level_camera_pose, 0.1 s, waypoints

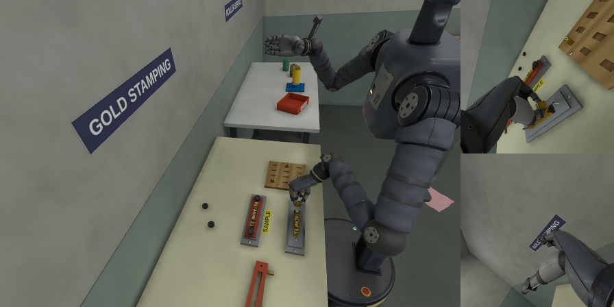R 170 269 886, -27 -17 -95, -93 -20 30, 96, tips 15 -12 123, 21 106 124, 4 106 125, -13 107 122, -28 104 102. L 204 800 613, -9 94 -33, 97 0 -25, 4, tips 15 -32 124, 16 -58 126, 7 -45 63, -10 -43 56, -22 -42 51. Base. Camera 1726, -6 65 76, 100 9 0
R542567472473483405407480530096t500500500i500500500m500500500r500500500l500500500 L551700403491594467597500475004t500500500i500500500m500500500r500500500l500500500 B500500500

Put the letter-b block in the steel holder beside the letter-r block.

R542567472473483405407480531096 L551702402491594467597500475000t501489497i502511496l501501501
